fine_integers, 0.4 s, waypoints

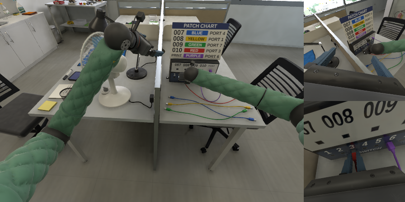R 964 -274 55, 75 -9 -66, -12 -99 0, 13. L 774 -32 375, 72 -56 -42, -70 -62 -36, 110. Base. Camera 146 -6 627, 72 -3 -69, -4 -100 0
96397,-27371,5478,28099,-1647,12815,1272,77386,-3200,37530,21774,-12888,16130,11000,0,0,0

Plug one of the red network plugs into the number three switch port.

98078,-27549,5533,28064,-1651,12881,0,77359,-3196,37545,21772,-12888,16135,11000,-14,-1,-5
